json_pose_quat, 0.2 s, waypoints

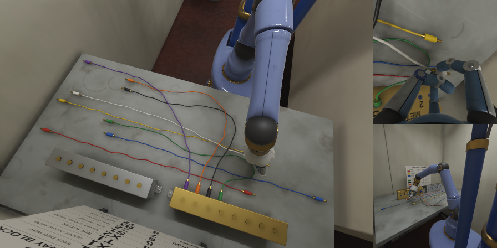R 543 133 64, 6 36 -93, 9 93 37, 20, tips 0 28 102, 13 5 131, -12 4 132. Base. Camera 706 -96 676, -34 -9 -94, -30 95 2
{"arm": {"position": [0.543, 0.133, 0.064], "rotation": [0.019, 0.050, 0.981, 0.187], "gripper": 0.020, "thumb": [0.000, 0.028, 0.102], "index": [0.013, 0.005, 0.131], "middle": [-0.012, 0.004, 0.132]}, "base": [0.000, 0.000, 0.000]}

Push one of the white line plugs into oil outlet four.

{"arm": {"position": [0.606, 0.134, 0.060], "rotation": [0.087, 0.220, 0.958, 0.163], "gripper": 0.005, "index": [0.005, 0.004, 0.127], "middle": [-0.005, 0.004, 0.128]}}
